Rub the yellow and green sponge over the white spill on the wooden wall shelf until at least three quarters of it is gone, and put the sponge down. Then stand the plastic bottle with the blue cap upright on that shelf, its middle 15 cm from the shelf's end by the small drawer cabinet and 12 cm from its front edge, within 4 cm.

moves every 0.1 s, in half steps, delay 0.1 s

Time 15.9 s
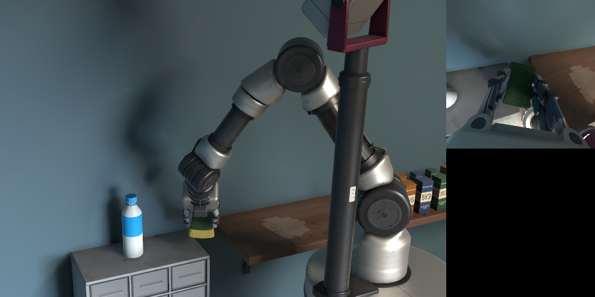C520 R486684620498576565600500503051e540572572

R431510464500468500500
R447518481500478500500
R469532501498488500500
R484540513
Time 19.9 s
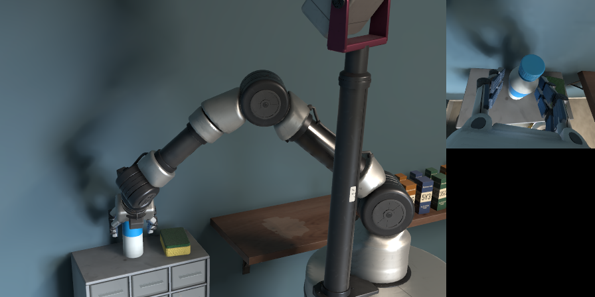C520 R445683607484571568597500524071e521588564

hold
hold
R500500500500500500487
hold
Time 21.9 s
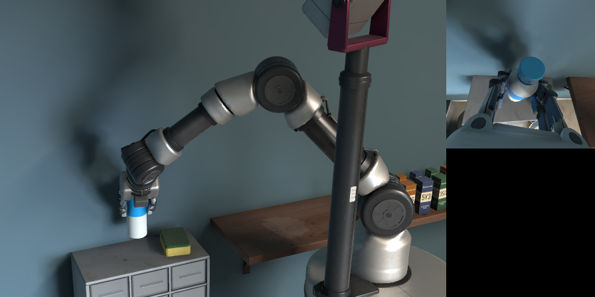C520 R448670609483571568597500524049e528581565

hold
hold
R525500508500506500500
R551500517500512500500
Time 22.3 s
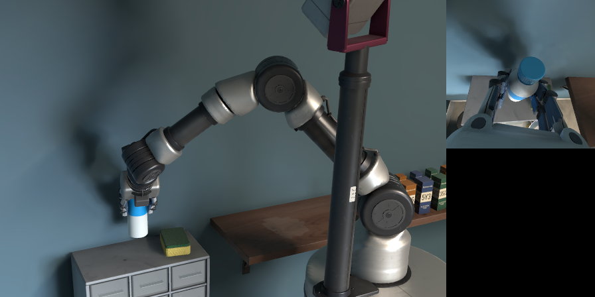C520 R450670610485571569597499522049e529580566

R580498528500518502500
R597498534500522500500
R606498537500526500500
R606500537500526498500
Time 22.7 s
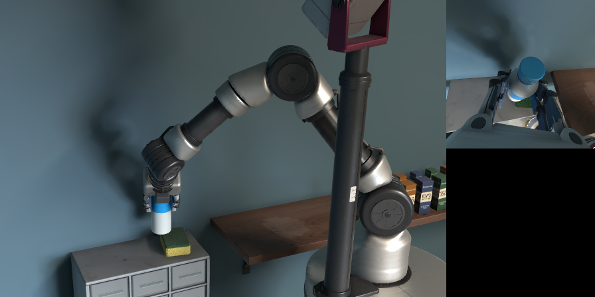C520 R466670615492571570599500511049e535575567

R606500537500526498500
R608500537500526498500
R606500537500526500500
R608500537500526500500
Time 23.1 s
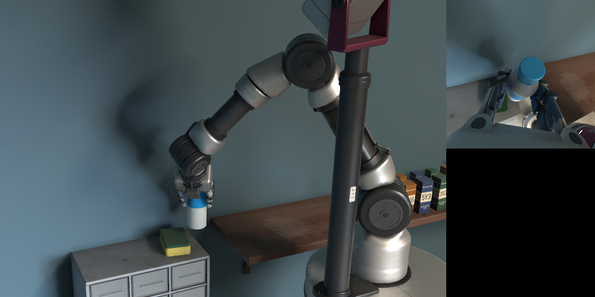C520 R491670623506571570600500490049e546568571

R608500537500526498500
R607500535500526498500
R607500535500526500500
R604500536500526500500
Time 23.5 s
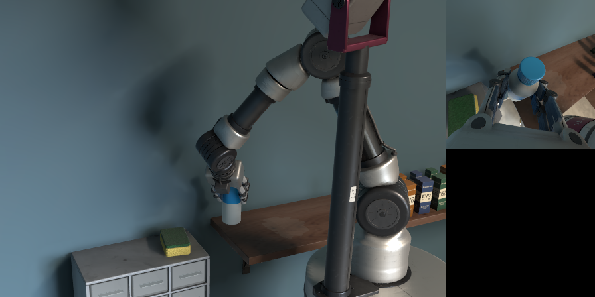C520 R513670631519571568596501472049e556564574

R604500536500526498500
R600502535500524498500
R582512529500518498500
R563522520500512498500
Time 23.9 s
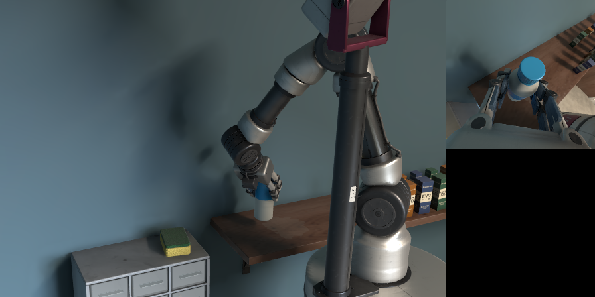C520 R532671637529571564591500458049e562562576

R536528511
R521530507500502500500
R509528504
R504522501
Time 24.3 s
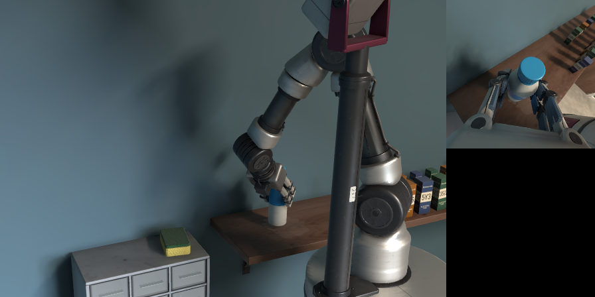C520 R540677639532571563589500455049e561563579

hold
hold
hold
R500500500
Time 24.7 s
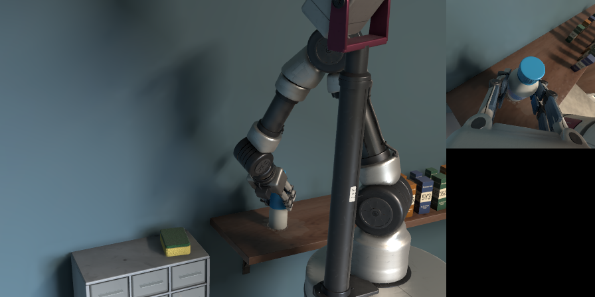C520 R540679639532571563589500455049e559564580

hold
R500502500500500500532
hold
R500500500
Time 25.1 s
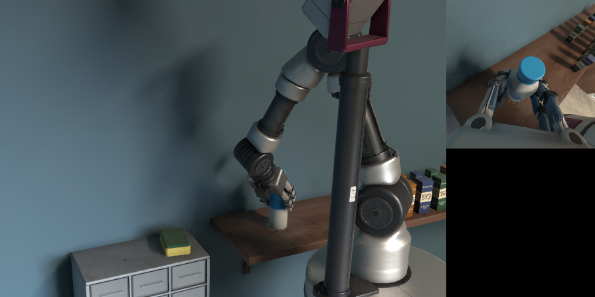C520 R540679639532571563589500455057e559564580

hold
hold
hold
hold
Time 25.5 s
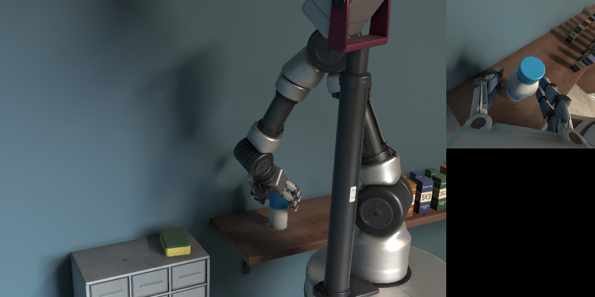C520 R540679639532571563589500455081e559564580

hold
R497488495
R491468485
R486444472500500500539
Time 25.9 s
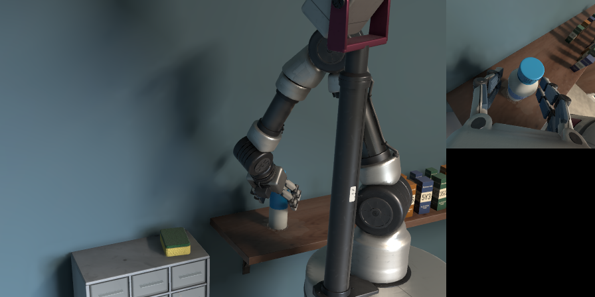C520 R539677639532571563589500455081e559564579

R482424463
R480412456
R480410456
R481416460
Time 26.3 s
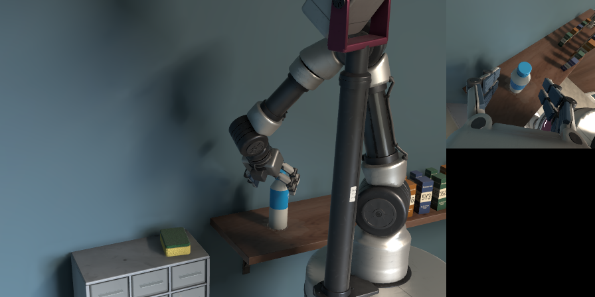C520 R535661631531571563589500455096e570560572

R483430467
R487450476
R491466485
R496482493
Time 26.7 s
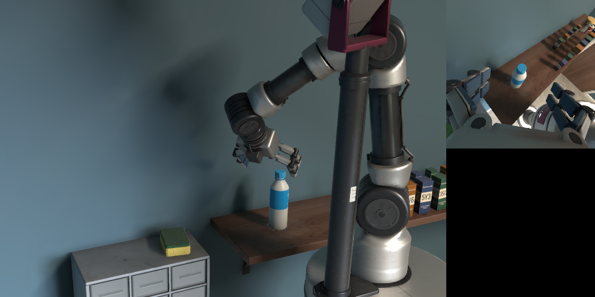C520 R532648624532571563589500455120e579558568

hold
hold
hold
hold
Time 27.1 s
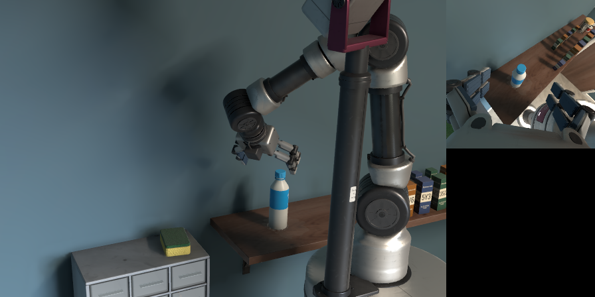C520 R532646624532571563589500455120e580558568

hold
hold
hold
hold
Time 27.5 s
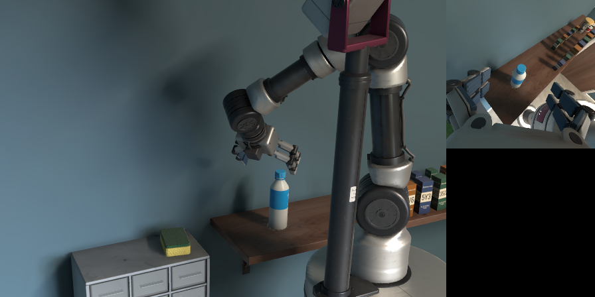C520 R532646624532571563589500455120e580558568

hold
hold
hold
hold
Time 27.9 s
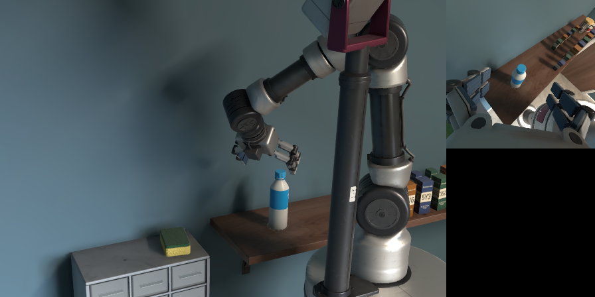C520 R532646624532571563589500455120e580558568

hold
hold
hold
hold
